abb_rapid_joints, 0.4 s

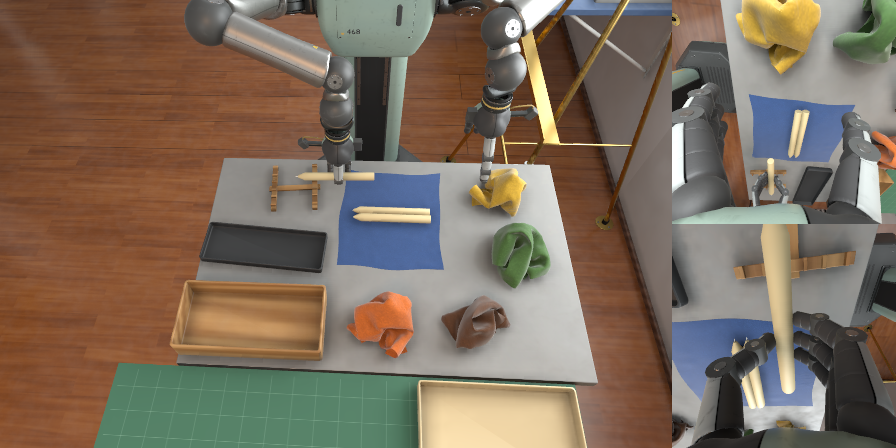R joints 115 23 -112 112 -71 17 -5, 467 -84 859, -1 -1 -100, -100 -4 1, 16, tips 0 -17 144, 23 17 146, 0 17 147, -23 17 146. L joints 144 39 -133 114 -70 33 -25, 483 253 976, 1 0 -100, 100 0 1, 126, tips 0 76 145, 23 -74 147, 0 -74 147, -23 -74 147. Torso joints 607. Base. Camera 1269 -16 1870, -54 -6 -84, -5 100 -4
T_ROB_R: MoveAbsJ [114.7,22.6,-112.1,111.8,-70.8,17.2,-4.7], vmax, fine, tool0;
T_ROB_R: g_MoveTo 16.3;
T_ROB_R: Set_thumb [0.0,-17.1,144.3];
T_ROB_R: Set_index [23.0,17.0,146.3];
T_ROB_R: Set_middle [0.0,16.8,146.5];
T_ROB_R: Set_ring [-23.0,16.9,146.5];
T_ROB_L: MoveAbsJ [143.7,39.4,-133.3,114.2,-69.9,32.9,-24.7], vmax, fine, tool0;
T_ROB_L: g_MoveTo 126.1;
T_ROB_L: Set_thumb [0.0,75.7,144.9];
T_ROB_L: Set_index [23.0,-74.1,146.5];
T_ROB_L: Set_middle [0.0,-74.1,146.5];
T_ROB_L: Set_ring [-23.0,-74.1,146.5];
Set_torso [607.4];
Set_base [0.0,0.0,0.0];

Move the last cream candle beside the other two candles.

T_ROB_R: MoveAbsJ [113.1,9.4,-111.8,96.2,-69.9,20.8,-4.6], vmax, fine, tool0;
T_ROB_R: g_MoveTo 1.7;
T_ROB_R: Set_thumb [0.0,-7.5,140.2];
T_ROB_R: Set_index [23.0,11.3,144.4];
T_ROB_R: Set_middle [0.0,11.3,144.7];
T_ROB_R: Set_ring [-23.0,12.1,145.2];
T_ROB_L: MoveAbsJ [143.7,39.5,-133.3,114.2,-69.9,32.9,-24.7], vmax, fine, tool0;
